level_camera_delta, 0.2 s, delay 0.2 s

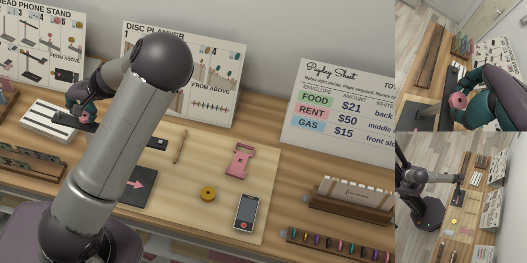R -273 1027 786, -1 100 -1, -84 0 54, 27, tips 15 25 124, 24 67 126, 5 68 125, -10 41 57, -21 41 51. Base. Camera 1359, 2 81 58, 100 -3 0

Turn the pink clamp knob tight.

R502500500501617498485t502521493i498487496m500490497r500502499l500501500 B500500500
